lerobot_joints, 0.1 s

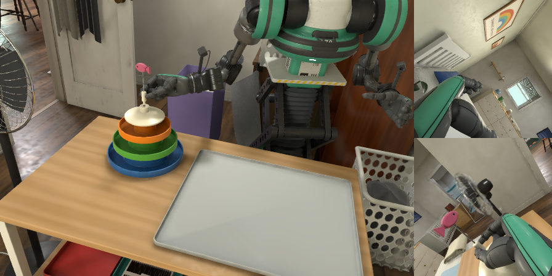R joints -21 12 27 132 132 71 -32, 323 -578 211, 75 -63 -20, -64 -77 -1, 1, tips 16 35 124, 16 58 125, 6 45 63, -10 43 56, -22 42 51. L joints -25 14 -7 137 70 -10 34, 411 87 259, 46 -87 17, -88 -47 -4, 96, tips 15 12 123, 21 -106 124, 4 -106 125, -13 -107 122, -28 -104 102. Torso joints 272. Base. Camera 1243 -466 655, -84 7 -54, 4 100 7
{"right_j1.pos": -21.4, "right_j2.pos": 12.2, "right_j3.pos": 27.3, "right_j4.pos": 131.7, "right_j5.pos": 131.7, "right_j6.pos": 70.8, "right_j7.pos": -31.8, "right_grip.pos": 1, "right_thumb_x.pos": 15.7, "right_thumb_y.pos": 35.4, "right_thumb_z.pos": 124.1, "right_index_x.pos": 16.4, "right_index_y.pos": 58.0, "right_index_z.pos": 125.5, "right_middle_x.pos": 6.3, "right_middle_y.pos": 44.8, "right_middle_z.pos": 62.7, "right_ring_x.pos": -10.3, "right_ring_y.pos": 43.0, "right_ring_z.pos": 56.2, "right_little_x.pos": -21.9, "right_little_y.pos": 41.6, "right_little_z.pos": 51.4, "left_j1.pos": -25.5, "left_j2.pos": 13.9, "left_j3.pos": -7.2, "left_j4.pos": 137.3, "left_j5.pos": 69.8, "left_j6.pos": -10.1, "left_j7.pos": 34.5, "left_grip.pos": 100, "left_thumb_x.pos": 15.0, "left_thumb_y.pos": 12.0, "left_thumb_z.pos": 123.1, "left_index_x.pos": 21.1, "left_index_y.pos": -105.6, "left_index_z.pos": 124.2, "left_middle_x.pos": 4.0, "left_middle_y.pos": -106.2, "left_middle_z.pos": 125.3, "left_ring_x.pos": -12.6, "left_ring_y.pos": -106.9, "left_ring_z.pos": 121.5, "left_little_x.pos": -28.1, "left_little_y.pos": -104.4, "left_little_z.pos": 102.2, "t1.pos": 272.0, "forward.pos": 0.0, "left.pos": 0.0, "turn_left.pos": 0.0}

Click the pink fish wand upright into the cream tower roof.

{"right_j1.pos": -21.8, "right_j2.pos": 11.7, "right_j3.pos": 27.0, "right_j4.pos": 131.1, "right_j5.pos": 131.0, "right_j6.pos": 70.2, "right_j7.pos": -30.9, "right_grip.pos": 0, "right_thumb_x.pos": 17.1, "right_thumb_y.pos": 47.1, "right_thumb_z.pos": 120.3, "right_index_x.pos": 17.9, "right_index_y.pos": 47.0, "right_index_z.pos": 121.5, "right_middle_x.pos": 6.3, "right_middle_y.pos": 44.8, "right_middle_z.pos": 62.6, "right_ring_x.pos": -10.7, "right_ring_y.pos": 42.5, "right_ring_z.pos": 55.7, "right_little_x.pos": -21.5, "right_little_y.pos": 41.6, "right_little_z.pos": 51.4, "left_j1.pos": -25.5, "left_j2.pos": 13.9, "left_j3.pos": -7.2, "left_j4.pos": 137.4, "left_j5.pos": 69.8, "left_j6.pos": -10.1, "left_j7.pos": 34.5, "left_grip.pos": 100, "left_thumb_x.pos": 15.0, "left_thumb_y.pos": 12.0, "left_thumb_z.pos": 123.1, "left_index_x.pos": 21.1, "left_index_y.pos": -105.6, "left_index_z.pos": 124.2, "left_middle_x.pos": 4.0, "left_middle_y.pos": -106.2, "left_middle_z.pos": 125.3, "left_ring_x.pos": -12.6, "left_ring_y.pos": -106.9, "left_ring_z.pos": 121.5, "left_little_x.pos": -28.1, "left_little_y.pos": -104.4, "left_little_z.pos": 102.2, "t1.pos": 272.0, "forward.pos": 0.0, "left.pos": 0.0, "turn_left.pos": 0.0}
